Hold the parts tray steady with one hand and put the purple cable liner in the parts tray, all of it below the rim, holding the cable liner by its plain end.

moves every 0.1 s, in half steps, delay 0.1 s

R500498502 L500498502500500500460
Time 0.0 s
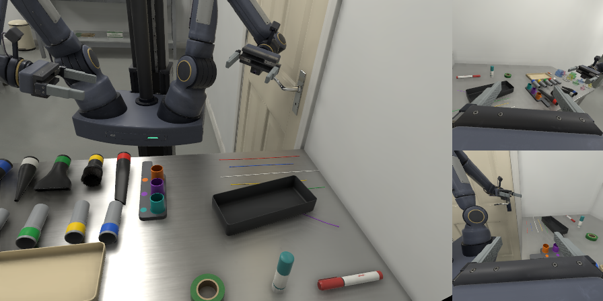C535 R426576415597521513514494401110e360514468 L523571446459511410409484539110e495509515

L500500500501500496460
L502502500501498492460
L505506497500498484500
L507510495502496474460
L511514493503496466460
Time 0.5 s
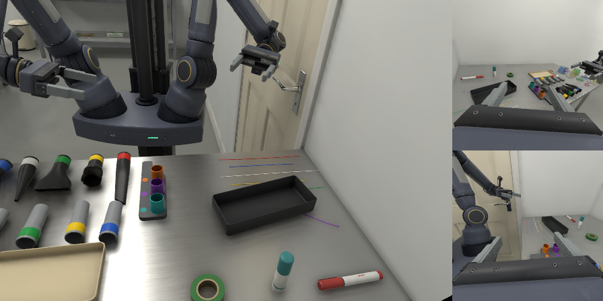C535 R426576415597521513514494401110e360514468 L523572445461515409408492538079e494509516

L511514493503494462460
L511514491505496462473
L512516489505498460500
L514516488505500462500
L514516488505500460500
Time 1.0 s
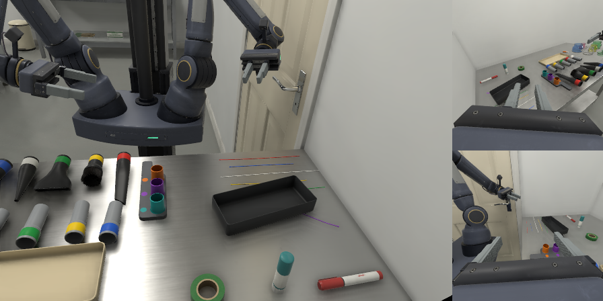C535 R426576415597521513514494401110e360514468 L527576442471529409409522536030e488510520

L514516488507502461500
L514516488507502463500
L516516486507504463500
L516518486507506463500
L514518484507508463500
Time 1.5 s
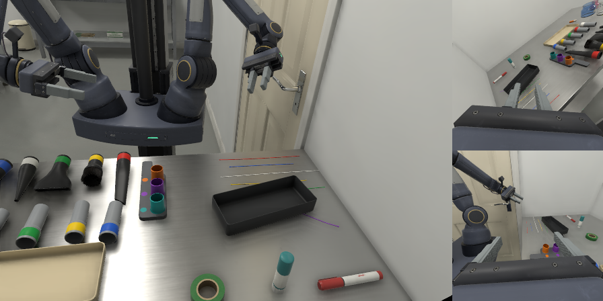C535 R426576415597521513514494401110e360514468 L531581438481543412423550540030e486510522

L514516484509508465500
L517516482509510465500
L517518482509510465500
L517518480509512465500
R500500502 L517518480511514465500
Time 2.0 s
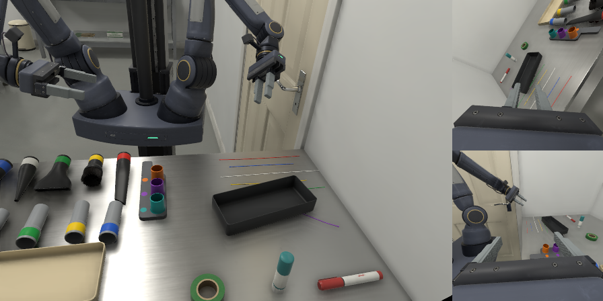C535 R426576415597521513514494401110e360514468 L535586433490554416447568551030e489510522

L517518480511514467500
L517518480511514465500
L517518478509516465500
L517518476511516467500
L520518474510518469500
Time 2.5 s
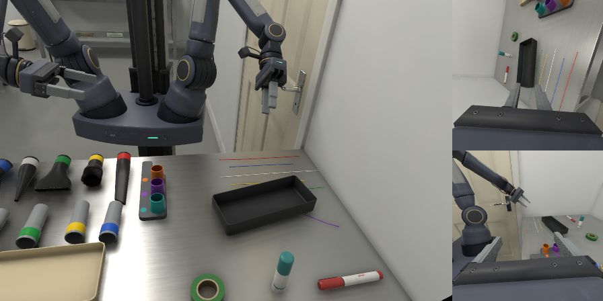C535 R426576415597521513514494401110e360514468 L539591427497563423478575562030e495510518

L520518474510518469500
L518518474510518469500
L520518474510520469500
L520518474512520469500
L520518472512520469500
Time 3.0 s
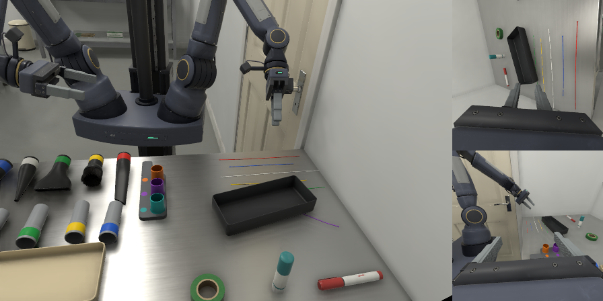C535 R427576415597521513514494401110e360514468 L545596419503571429511570571030e502509511

L520520470510522471500
L520520470510522471500
L520520470512522471500
L520518470512522471500
L522518469512524473500
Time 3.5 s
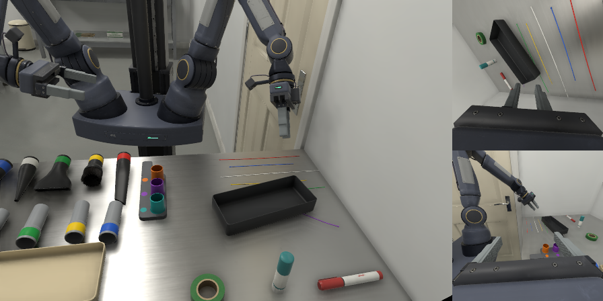C535 R427576415597521513514494401110e360514468 L550602411509576436543555572030e509510502

L521518466512524473500
L523520467512524473500
L523520467510524473500
L521520464512526473500
L521520463512526473500
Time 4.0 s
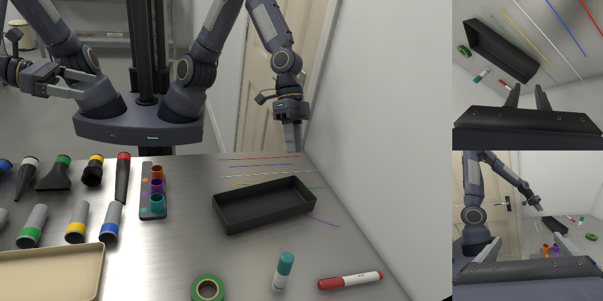C535 R427576415597521513514494401110e360514468 L556607401515580441569534563030e516513491

L523520465512526473500
L525520463512526473500
L523520463511524475500
L521518464511524477500
L518514472509520481500
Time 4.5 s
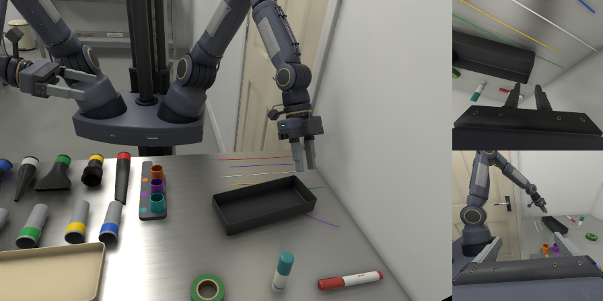C535 R427576415597521513514494401110e360514468 L562613391520582446588509547030e522517479

L513510482506514487500
L507504491503508492500
hold
hold
hold
hold
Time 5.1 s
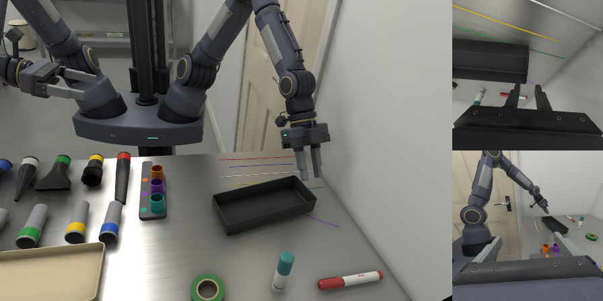C535 R427576415597521513514494401110e360514468 L565615387522582447592500539030e523520473

hold
L497496504
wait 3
L498504502500500500490
L498512500
L500526498
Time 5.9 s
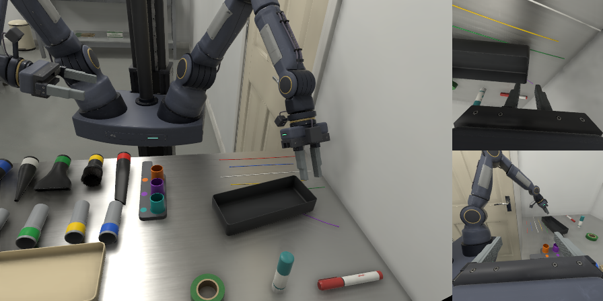C535 R427576415597521513514494401110e360514468 L564615387522582447592500539030e523519474

L501536496
L501542496
L500540498
L500532500
L498520500
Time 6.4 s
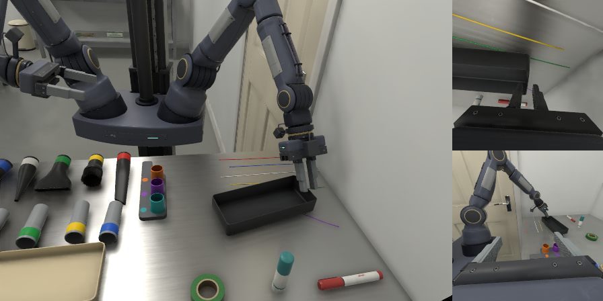C535 R427576415597521513514494401110e360514468 L565625386522582448592500539020e526523468

hold
L500500502
hold
L500498502500500500480
hold
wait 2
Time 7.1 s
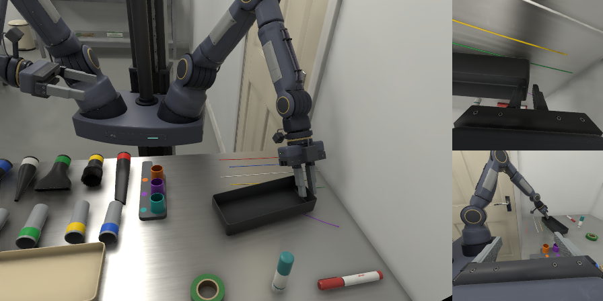C535 R427576415597521513514494401110e360514468 L565627385522582448592500539020e527524467

hold
hold
L498496502
L498492502
L498486502
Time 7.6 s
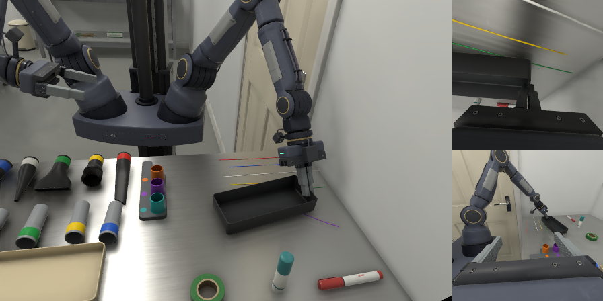C535 R427576415597521513514494401110e360514468 L565627385522582448592500539002e527524467

L500478502
L500476502
L498478502
L498484500
hold
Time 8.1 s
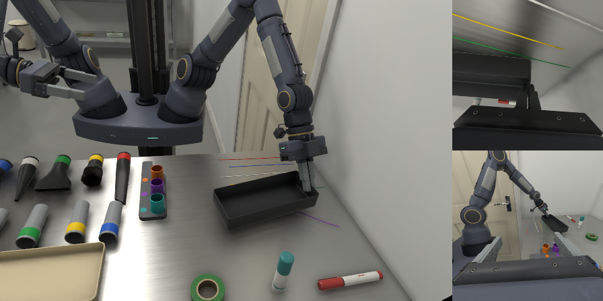C535 R427576415597521513514494401110e360514468 L565624386522582448592500539002e526523469

hold
L498498502
hold
L496498497498502500500
L494498487498506500500
L490498470500514502500
L483498449500522502500
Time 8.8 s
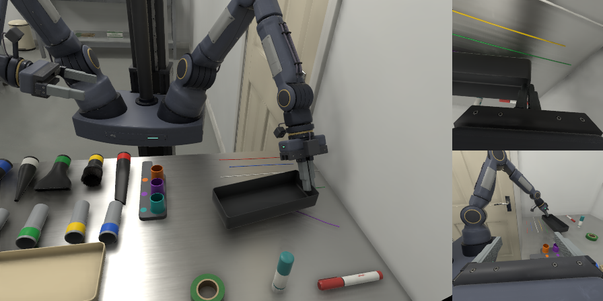C535 R427576415597521513514494401110e360514468 L564623384522582447593500537002e526523469

L479500433498530502500
L474500424498534500500
L474498422498536500500
L474498424498534500500
L477502432500532502500
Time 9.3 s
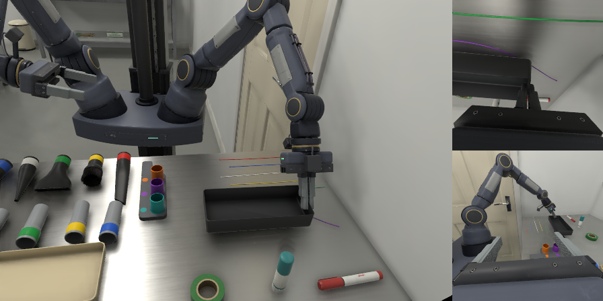C535 R427576415597521513514494401110e360514468 L559623366506582443599500511002e534532462

L481508447500526502500
L486514466498516500500
L492518485
L496514497
L498510502
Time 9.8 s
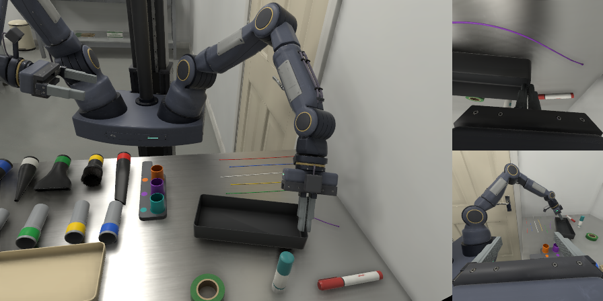C535 R427576415597521513514494401110e360514468 L555626354495582443600500491002e539541455

hold
L500502502
hold
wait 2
L498498502500500500516
hold
